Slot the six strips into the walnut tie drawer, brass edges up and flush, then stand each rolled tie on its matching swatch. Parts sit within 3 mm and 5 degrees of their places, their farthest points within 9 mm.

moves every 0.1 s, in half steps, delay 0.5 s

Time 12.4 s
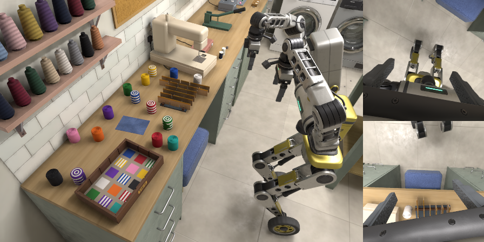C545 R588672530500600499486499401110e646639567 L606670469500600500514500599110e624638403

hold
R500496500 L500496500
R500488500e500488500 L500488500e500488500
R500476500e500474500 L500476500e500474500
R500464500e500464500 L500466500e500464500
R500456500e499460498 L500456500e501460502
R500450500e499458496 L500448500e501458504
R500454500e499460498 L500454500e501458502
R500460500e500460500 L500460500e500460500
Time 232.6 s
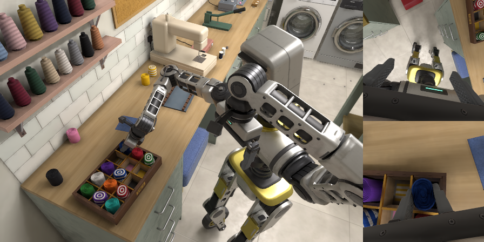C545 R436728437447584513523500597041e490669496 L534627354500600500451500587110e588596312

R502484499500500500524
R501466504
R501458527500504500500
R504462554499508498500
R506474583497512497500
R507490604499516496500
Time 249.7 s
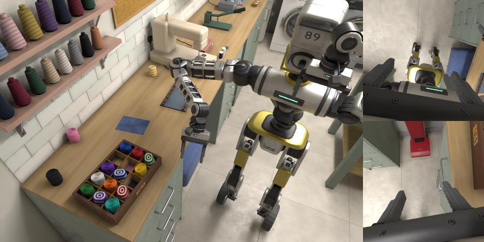C545 R516716414486584447404500526072e501666511 L608627405500600500416500553110e675595394

R483500559506516494500
R475502574507522491500
R468504590509528488500
R466502603509532488500
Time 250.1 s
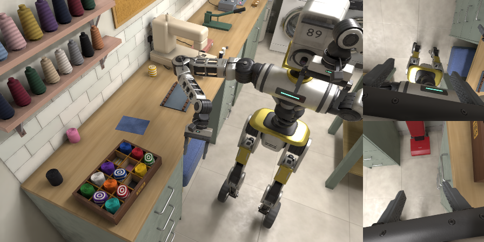C545 R516716416486584448404501527072e502666514 L608627406500600500415500553110e676595395

R466502607509532490500
R466502607511532490500
R465502606512532492500
R465502606510534492500e564470562
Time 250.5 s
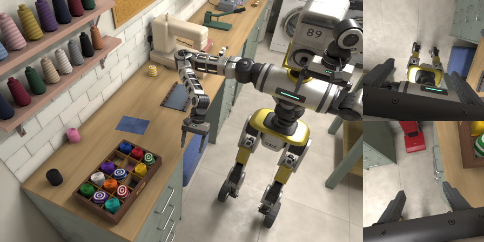C545 R511717432484588455410505543072e507660527 L609627406500600500415500553110e676595395

R465502606509534495500
R465502606509534495500
R466502607509534495500
R466502607508534497500
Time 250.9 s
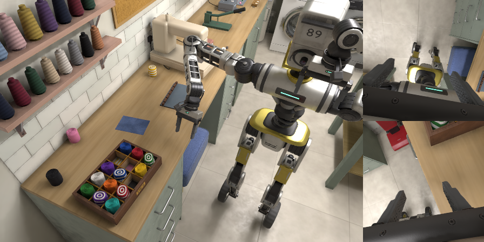C545 R504717453481591464422507562072e520650545 L609627406500600500415500553110e676595395

R465502606508534497500
R463502606508534499500e552484522
R463500606508536499500
R465500606506536500500
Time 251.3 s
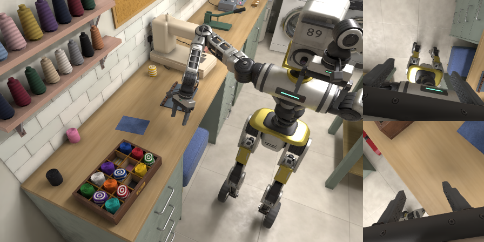C545 R496717479477595477443506582072e535644555 L609627406500600500415500553110e676595395

R466500607507534502500
R466500607508534504500
R465500606506534504500e521498505
R465500606506536504500e517504507
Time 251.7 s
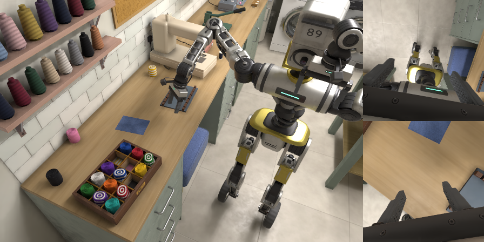C545 R488718502473596489467502594072e547640560 L609627406500600500415500553110e676595395

R465500606506536506500e512502504
R465500606507534508500e505504502
R465500606505534509500
R465500606503534509500
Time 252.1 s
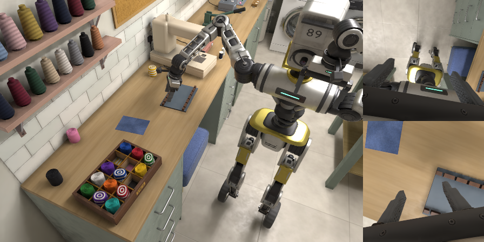C545 R481718526470595500492497600072e553637562 L609627406500600500415500553110e676595395

R465500606503534509500
R465498606504532511500
R463498606505532513500e485520501
R465498606505534513500e481526500
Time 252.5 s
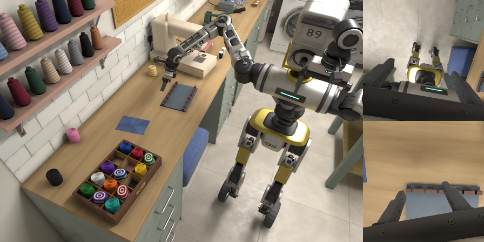C545 R473718549467594513519494598072e555639562 L609627406500600500415500553110e676595395

R464498604505532513500
R466500601505530515500
R469500592503528516500
R474500577502524512500
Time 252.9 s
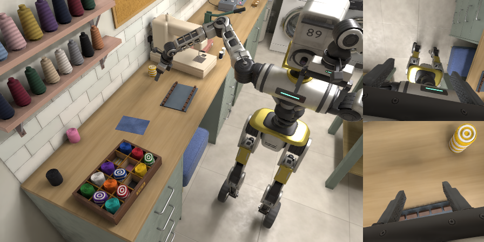C545 R467717570465591522541494591072e552642563 L609627406500600500415500553110e676595395

R481510549501514508500
R489518523502506506500
R496514508
R498506501
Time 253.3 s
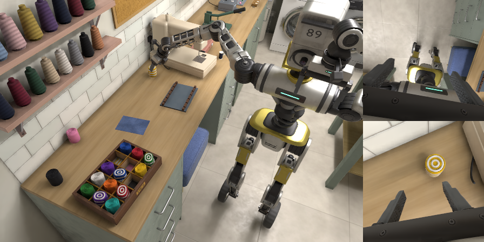C545 R459717595462586534564498577072e546647562 L609627406500600500415500553110e676595395

hold
R500500500
R500502500
R497514503
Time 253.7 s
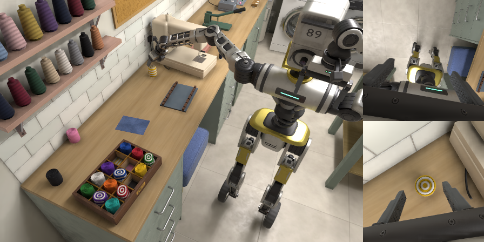C545 R456720602461584538569500572072e543651561 L609627406500600500415500553110e676595395

R494528506
R491542512
R488550513
R489544510
R492532507
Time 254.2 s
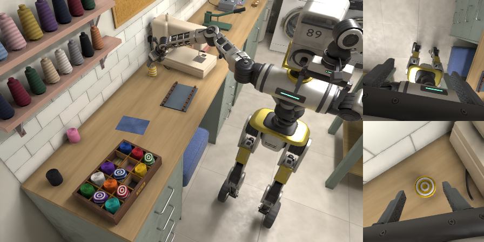C545 R456721603461584538569500572072e542652560 L609627406500600500415500553110e676595395

R495516504
hold
hold
hold
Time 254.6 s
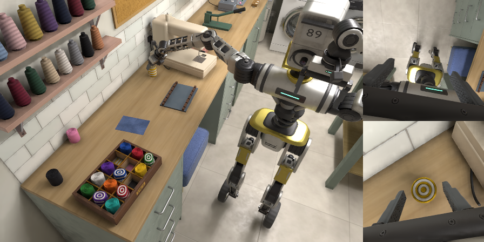C545 R453731605461584538569500572072e537659558 L609627406500600500415500553110e676595395

R500500500500498500464
R500500500500496500500
hold
hold
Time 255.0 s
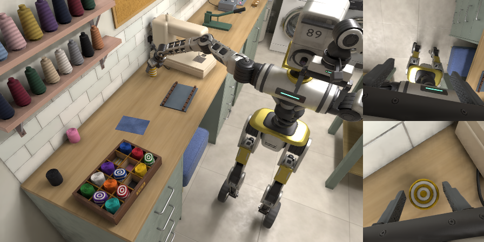C545 R453733606461584538569500572072e536661557 L609627406500600500415500553110e676595395

hold
hold
hold
R500484500e508496504
R501468496
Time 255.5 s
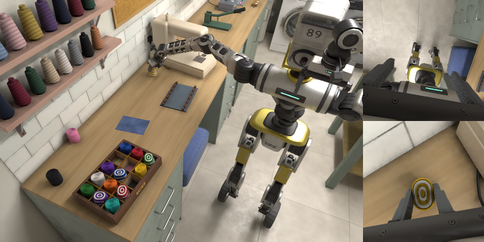C545 R453733606460584537568500574037e536661558 L609627406500600500415500553110e676595395

R499458479499496498500
R494458453499492498500
R490470423499488496500
R487484403499484496500e507470502
R486490393497484497500
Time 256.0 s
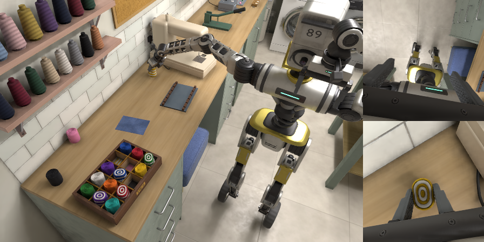C545 R453730605460584537568500574037e538660558 L609627406500600500415500553110e676595395

R486492393497484497500
R486492393499482496500
R485492391499482496500e488490491
R485492391497482497500e484498491
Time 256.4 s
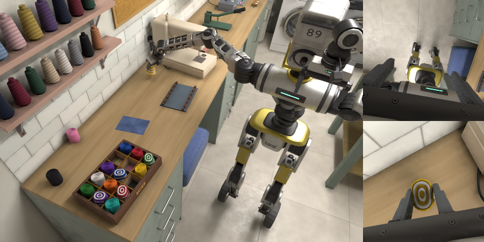C545 R451723593459585534562499578037e540652559 L609627406500600500415500553110e676595395

R485490391497482499500e483496489
R486490393497482499500e478500486
R485490391499482498500e473506484
R485490391499482498500
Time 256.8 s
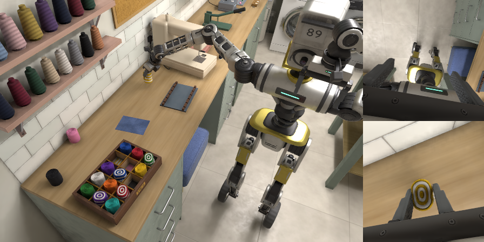C545 R448721569457586527552498586037e538647558 L609627406500600500415500553110e676595395

R485492391497482499500
R486492393498482501500
R486490393498482501500
R485490391498482501500
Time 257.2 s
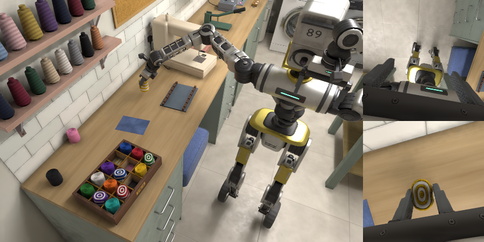C545 R445719545456587520540499592037e533648555 L609627406500600500415500553110e676595395

R485490391500484500500
R488490392500484500500
R488490392498482501500
R486490393499482503500
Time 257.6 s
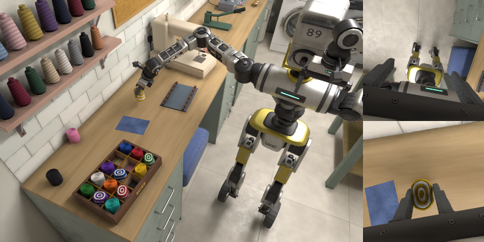C545 R441717521454588513527500596037e525649549 L609627406500600500415500553110e676595395

R485490391499482503500
R485490391499482503500
R486490393499482503500
R486488393499482503500
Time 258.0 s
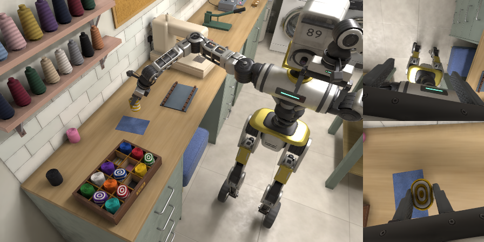C545 R438715494452588506512500599037e516654540 L609627406500600500415500553110e676595395

R485488391499482503500
R485490391499484504500e473518423
R488490392499484504500e479512421
R488488392499482504500e480508414
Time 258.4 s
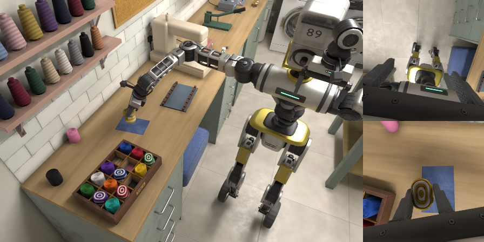C545 R435713471451587499499501600037e507660527 L609627406500600500415500553110e676595395

R486490395499482504500
R488490407500484506500
R492496422499488504500
R493506450501492502500
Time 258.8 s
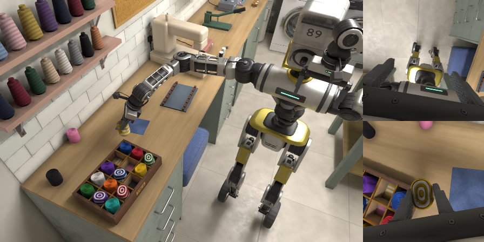C545 R431710447449586492486501599037e501664510 L609627406500600500415500553110e676595395

R495516474501496502500
R499514490
hold
hold
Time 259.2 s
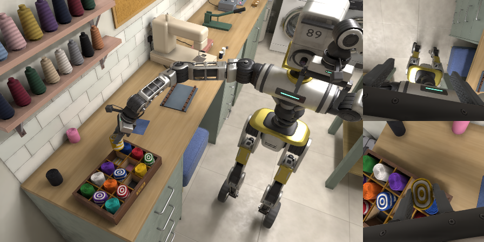C545 R429709426448584486474500597037e499665493 L609627406500600500415500553110e676596395

R502512499
R501526497
R501538497
R502546499
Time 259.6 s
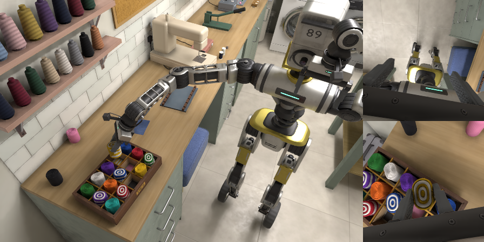C545 R428711423448584485472500596037e499666489 L609627406500600500415500553110e676596395

R500548500
R500546500
R500538500
R500528500
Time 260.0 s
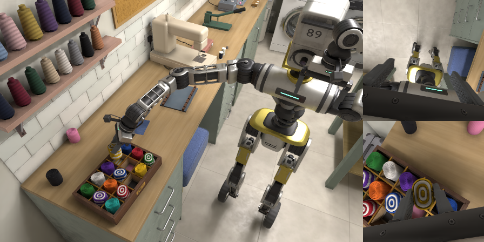C545 R429716422448584485473500596037e500668489 L609627406500600500415500553110e676596395

R502516499
hold
R500498500
hold
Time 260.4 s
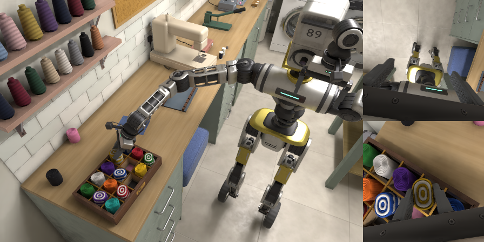C545 R429725422448584485473500596037e500672488 L609627406500600500415500553110e676596395

hold
hold
R500500500500500500513
hold
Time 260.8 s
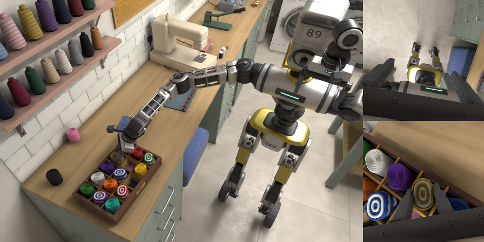C545 R429728422448584485473500596037e500673487 L609627406500600500415500553110e676596395

hold
hold
hold
hold
R500484500500500500523
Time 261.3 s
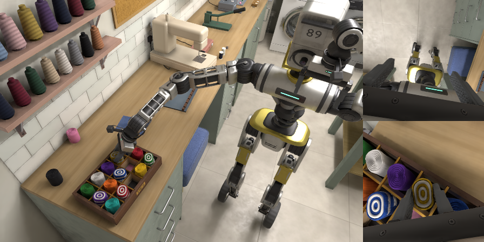C545 R429728422448584485473500596050e500672487 L609627406500600500415500553110e676596395

R499466503
R493456522499506498500
R485458548499514496500
R474470577501524496500
R469488600501532496500
R468494609501534496500
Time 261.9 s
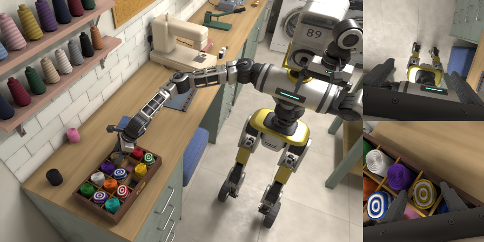C545 R429726422448584485472500596073e500671488 L609627406500600500415500553110e676596395

R471496610501534496500
R476496612501536497500
R480496613502536499500
R487496613502534499500
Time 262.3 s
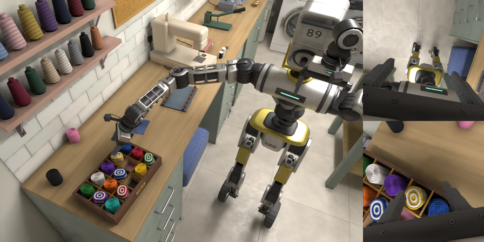C545 R424718438448585494489501599073e500668495 L609627406500600500415500553110e676596395

R488498612503534501500
R493500613503534503500
R497498611501534504500
R501498599501530504500
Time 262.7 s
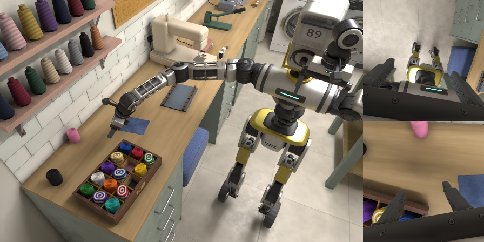C545 R419717459450587506512500599073e500666505 L609627406500600500415500553110e676596395

R502500584501524504500
R502500561501518504500
R501500540501512504500
R500500519503506501500
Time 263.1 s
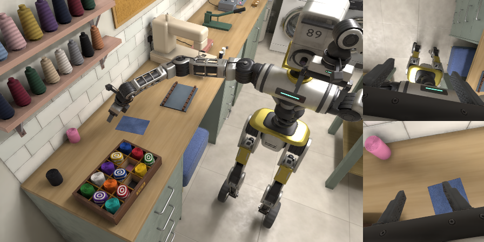C545 R417717487453586521540500591073e503664515 L609627406500600500415500553110e676596395

hold
hold
B500500501
B500500510
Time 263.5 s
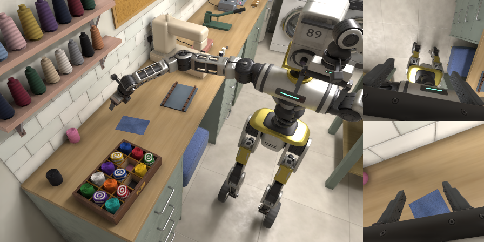C545 R417716500454584528553500585073e505663521 L609627406500600500415500553110e676596395

B500500522
B500500528
B500500521
B502500508
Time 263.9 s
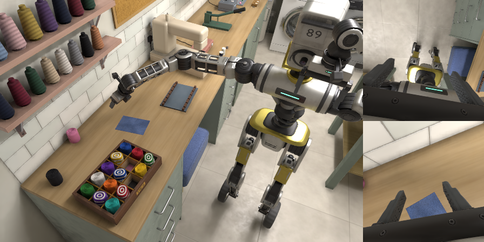C545 R417716502454584530554500584073e505663521 L609627406500600500415500553110e676596395

B509500500
B519500499
B529500500
R499502496500500500500 B538500500
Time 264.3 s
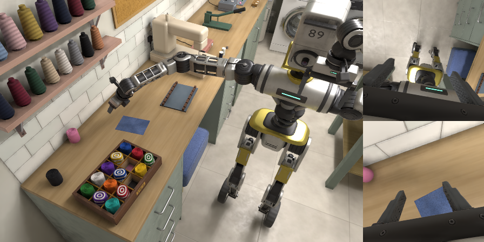C545 R416716487452584527548499588073e502663513 L614627405500600500412500548110e681596399

B546500500
B552500500
B558500500
B563500500
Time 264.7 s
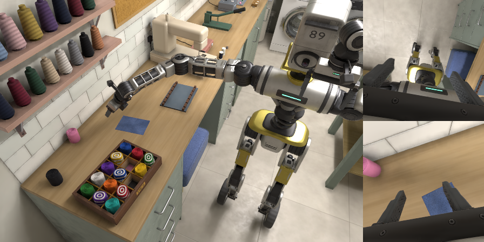C545 R413716483452584526548500588073e498663506 L611627401500600500412500548110e678596392

B566500500
B567500500
B567500500
B566500500
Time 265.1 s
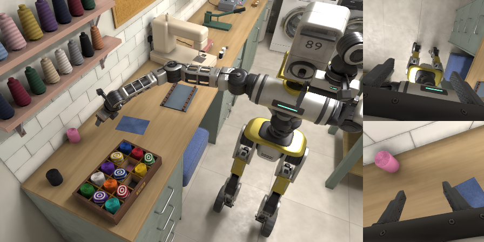C545 R402716462452584526548500588073e488663487 L599627379500600500412500548110e667596373

B564500500
B560500500
B554500500
B547500500
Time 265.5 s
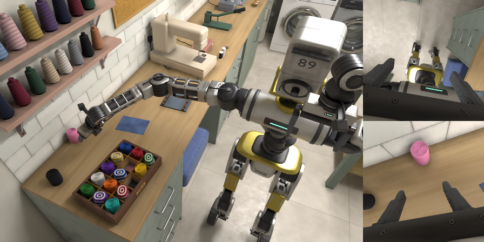C545 R389716439452584526548500588073e473663461 L587627357500600500412500548110e653596347

B539500500
B530500500
B521500500
B512500500
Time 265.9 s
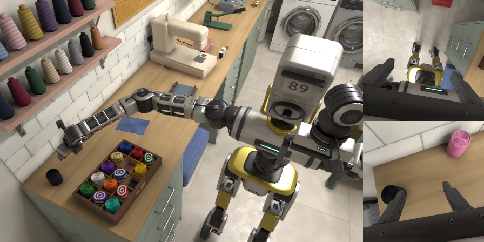C545 R375717412452584526548500588073e461663438 L572627330500600500412500548110e640596323

hold
hold
hold
hold
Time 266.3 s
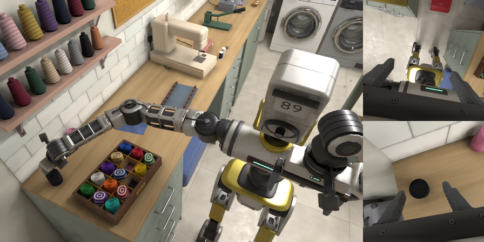C545 R368717400452584526548500588073e454663425 L566627317500600500412500548110e634596311

hold
hold
hold
R498512501
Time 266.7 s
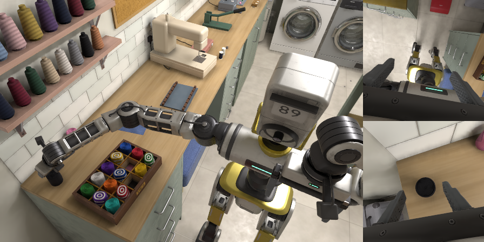C545 R368716399452584526548500588073e454663425 L566627317500600500412500548110e633596310

R494524502
R493540505
R489548506
R487552507
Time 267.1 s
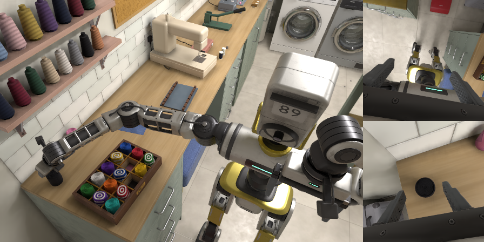C545 R368716399452584526548500588073e454663424 L565627317500600500412500548110e633596310

R487548507
R489538506
R492524503
R496512501
